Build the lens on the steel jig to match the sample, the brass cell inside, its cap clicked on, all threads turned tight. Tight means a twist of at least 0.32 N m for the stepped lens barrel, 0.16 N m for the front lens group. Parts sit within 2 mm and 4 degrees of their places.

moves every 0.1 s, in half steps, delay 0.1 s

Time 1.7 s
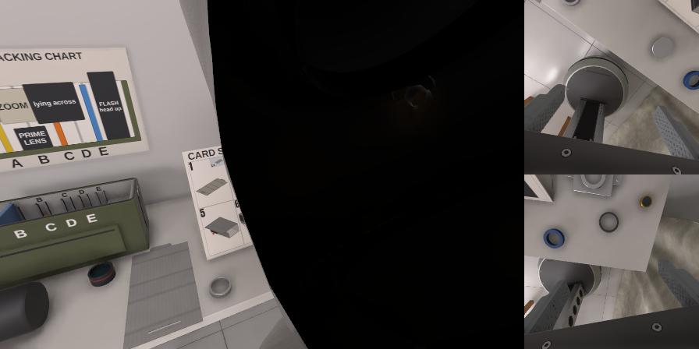C526 R603560416500600500572500570110e652458391 L523563347500600500572500570110e492458303

hold
R500496500 L500496500
R500488500e500488500 L500488500e500488500
R500476500e500474500 L500476500e500476500
R499462498e500462500 L499464498e500462500
R501452497e501456497 L499454498e499456498
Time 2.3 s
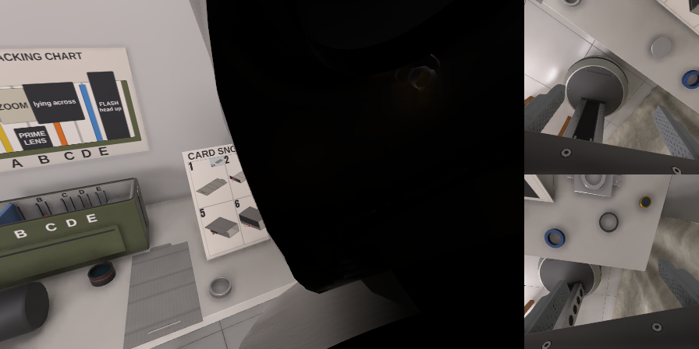C526 R603556416500600500572500570110e652454391 L523560347500600500572500570110e492454303

R499442498e502450495 L499442498e500448496
R500444500e500450496 L500444500e500448496
R500452500e499452498 L500450500e501452497
R500460500e499458503 L500460500e501458502
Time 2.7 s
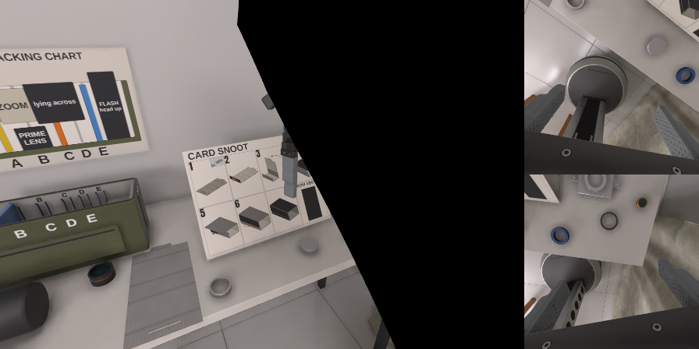C526 R603545416500600500572500570110e652444390 L523549347500600500572500570110e492444302

R500458500e501458502 L500458500e499458503
R500456500e500456500 L500456500e498456501
R499454498e500454500 L499454498e500456500
R499454498e500454500 L499454498e500454500
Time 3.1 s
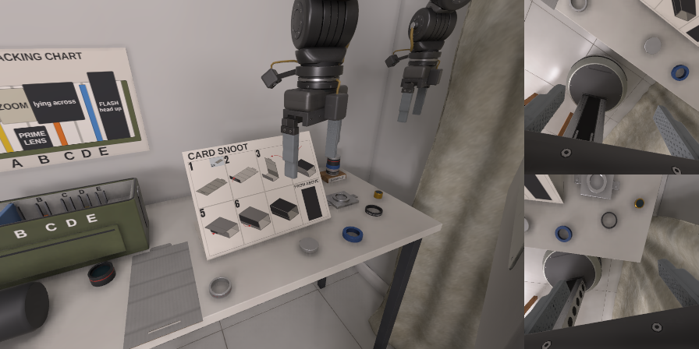C526 R603537416500600500572500570110e652435390 L523540347500600500572500570110e492435302

R499454498e500454500 L499456498e500454500
R500458500e500456500 L500458500e501456502
R500456500e500456500 L500456500e500456500
R500456500e500456500 L500454500e500456500
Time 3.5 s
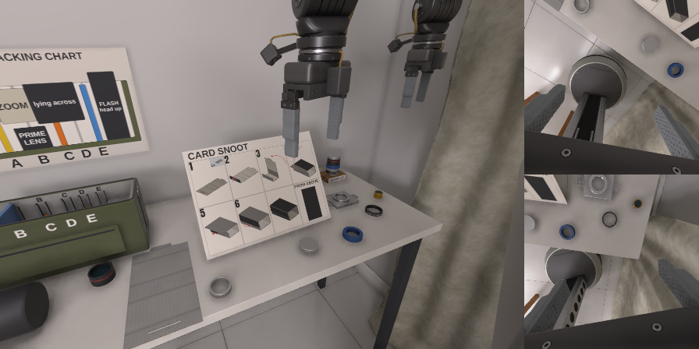C526 R603527416500600500572500570110e652426390 L523531347500600500572500570110e492426302

R500456500e500458500 L500456500e500458500
R499458498e500458500 L500458500e501458502
R499460498e501458502 L499460498e501458502
R500466500e498462505 L499466498e498462505
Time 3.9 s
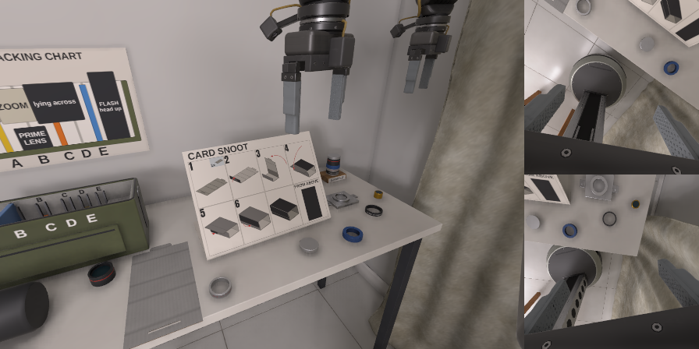C526 R603519416500600500572500570110e652417390 L523522347500600500572500570110e492417302

R500476500e499470507 L500476500e499470507
R500488500 L500490500
R500496500
hold
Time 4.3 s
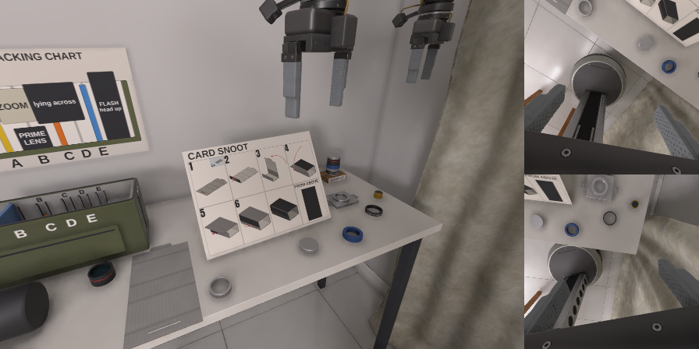C526 R603515416500600500572500570110e652413391 L523519347500600500571500570110e491414303

hold
hold
hold
B504500504
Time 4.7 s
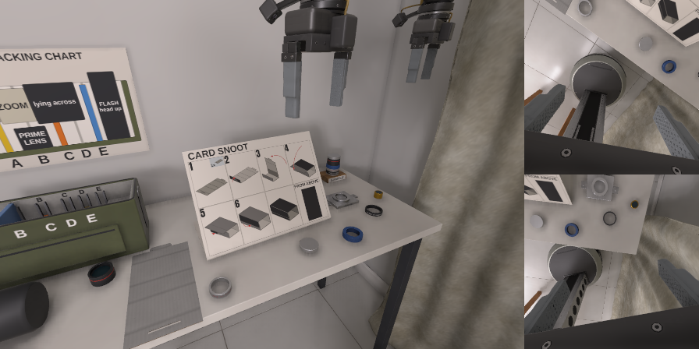C526 R603515416500600500572500570110e652413391 L523518347500600500572500570110e491414303

B515500517
B531501535
R486502507 B544502550
B548502555
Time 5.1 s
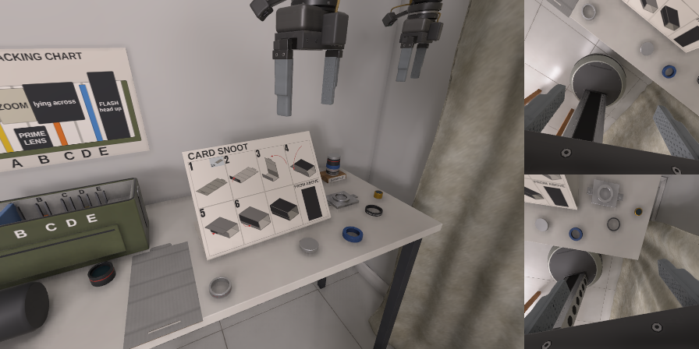C526 R589514422499600501567500575110e633413405 L514518348499600500567500575110e481413303

L482506504 B545502550
B533501536
B516500519
R528492484 L527490487 B504500514
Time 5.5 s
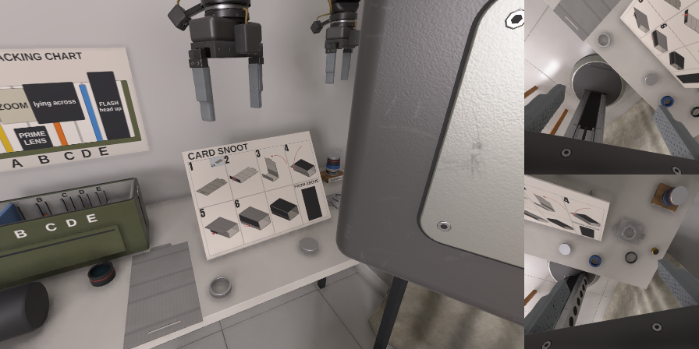C526 R551515436502600499557500582110e607413419 L486520352501600499556500583110e467413301

R536494483 B499500525
B499500542
R505496491 B499500551
L478506500 B500500551
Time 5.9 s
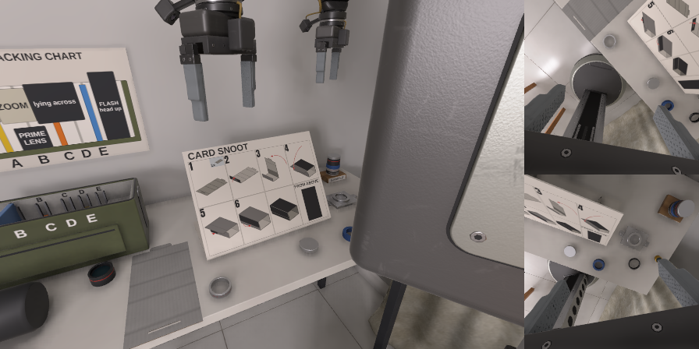C526 R546514431499600500549500587110e594413423 L488517343499600500549501587110e467413291

B500500538
L481508511 B501500520
hold
R528494498
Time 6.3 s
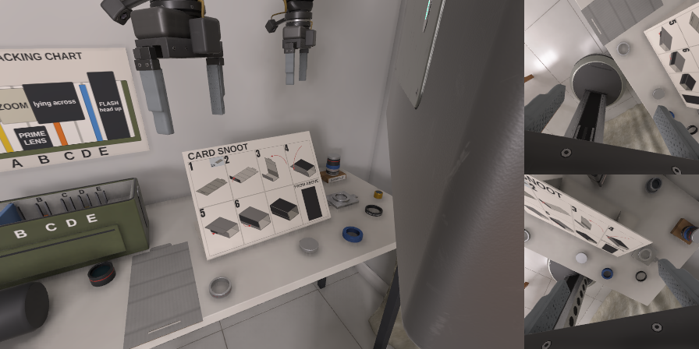C526 R525515430501600500541500591110e582413425 L476520337501600500540500591110e466414284

L522492496
hold
hold
hold
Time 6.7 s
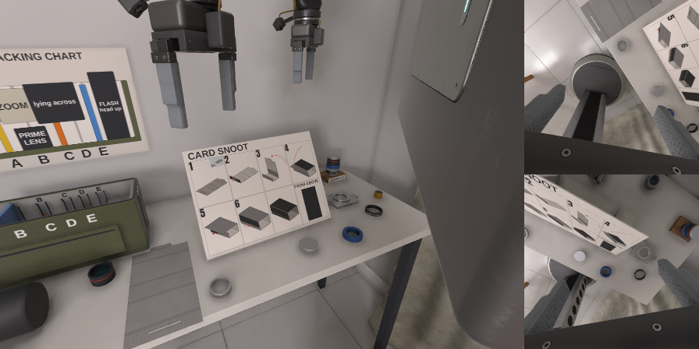C526 R531514430499600500541500591110e584413425 L481518336499600500541500591110e467413284

hold
hold
hold
hold
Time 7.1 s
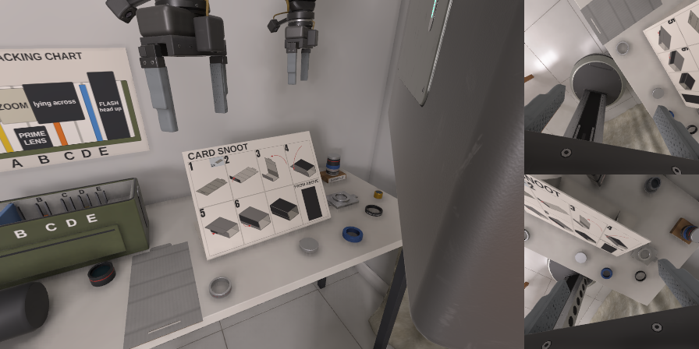C526 R529515430500600500541500591110e584413425 L479519337500600500541500591110e466414284

hold
R496500502
R501500506500504500500
R511500510501506502500
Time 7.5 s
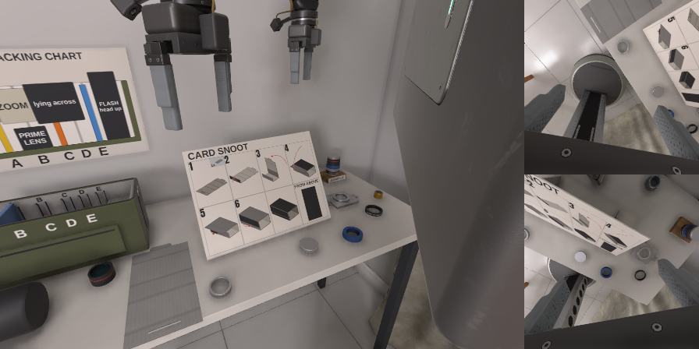C526 R529514430500600500541500591110e584413425 L479518337500600500541500591110e466414284

R519500513500508504500
R526500516500510504500
R527502520500512504500e538510500
R528504522501514506500e544512499
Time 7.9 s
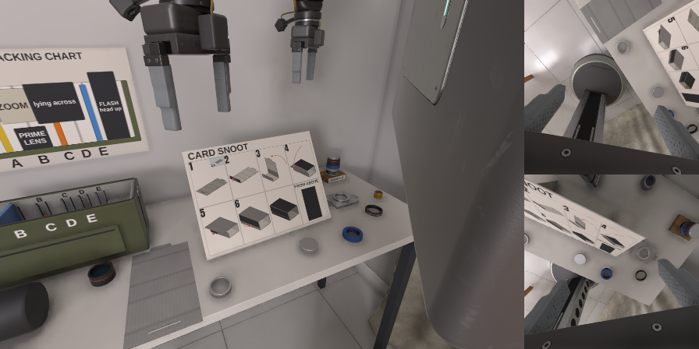C526 R533514433497600500547501588110e591416425 L480518337500600500541500591110e466414284

R531508523499516507500
R535512523499516507500
R541518520496518506500
R542522518495518507500
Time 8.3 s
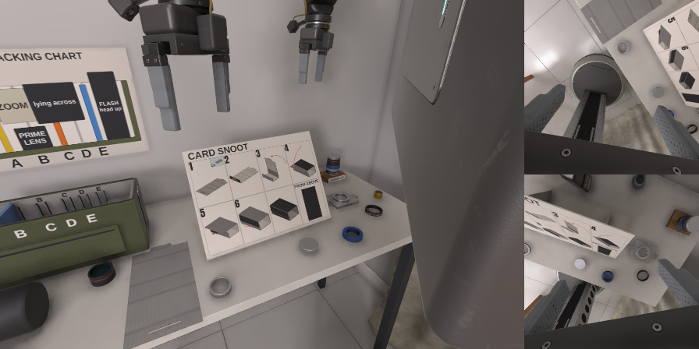C526 R539516438493600500556504583110e602421426 L479518337500600500541500591110e466413284

R540528514495518509500e560546504
R536534509494518510500e559556507
R531540505493518508500e555562509
R529546500490516507500e547566511
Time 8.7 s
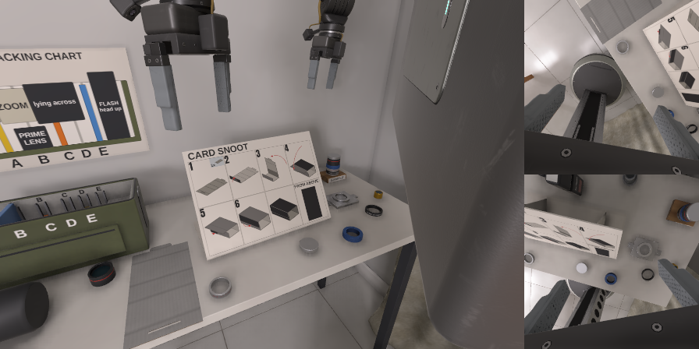C526 R547523440486599497566512574110e614431427 L480518337500600500541500591110e466413284

R522552494488512508500e541570511
R514556487487510506500e536576514
R504560480487508506500e526580516
R495562476487506506500e515578517
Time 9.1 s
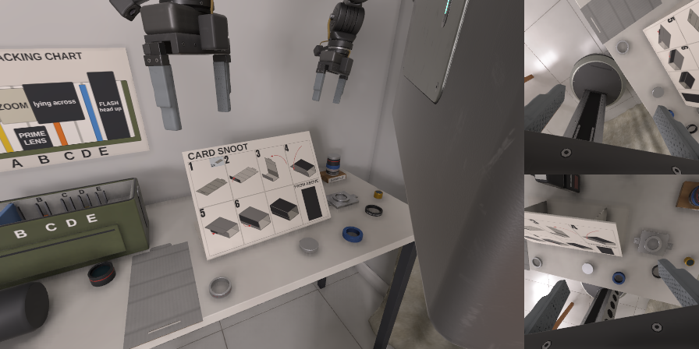C526 R551533439480598490571521567110e621446430 L480518337500600500541500591110e466414284

R489560472487502504500e505578520
R480558468488498503500e497580521
R473554467490494503500e484574523
R468552466492492502500e471566523
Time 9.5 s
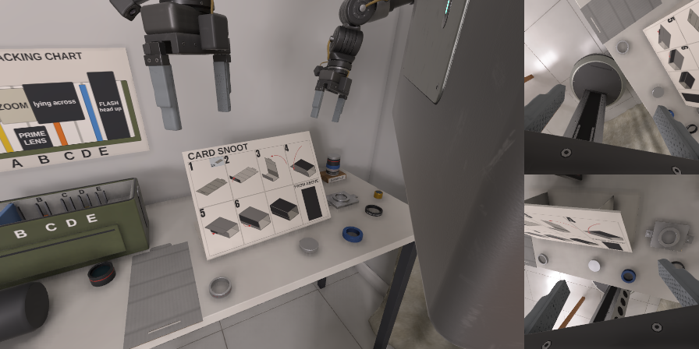C526 R548546433477595481570530564110e621462434 L480518337500600500541500591110e466414284

R466546466493490499500e468558526
R461540465495488498500e458554527
R461532470497486499500e452542525
R463528474499484498500e448532525
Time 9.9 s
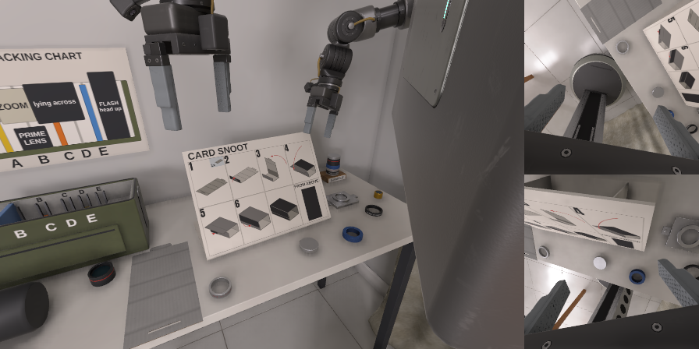C526 R541555427479595475566532568110e613473439 L480518337500600500541500591110e466414284

R465522479503484496500
R469518486506484495500
R470512492506484495500e447512519
R472508498509482496500e444496518 Le501498502
